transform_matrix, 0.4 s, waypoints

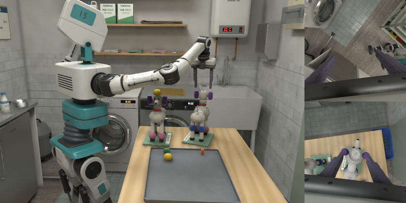R 567 -435 317, 26 13 -96, 46 -89 0, 73. L 350 477 437, 0 0 -100, 0 -100 0, 128. Base. Camera -689 -1346 621, 66 71 -25, 73 -68 1
right matrix: 0.850 0.460 0.257 0.567 0.440 -0.888 0.135 -0.435 0.291 -0.001 -0.957 0.317; gripper: 0.073
left matrix: 1.000 0.000 0.000 0.350 0.000 -1.000 0.000 0.477 0.000 0.000 -1.000 0.437; gripper: 0.128
base: 0.000 0.000 0.000

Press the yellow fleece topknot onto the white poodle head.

right matrix: 0.636 0.726 0.259 0.425 0.668 -0.687 0.285 -0.480 0.385 -0.008 -0.923 0.273; gripper: 0.053
left matrix: 1.000 0.000 0.000 0.350 0.000 -1.000 0.001 0.476 0.000 -0.001 -1.000 0.437
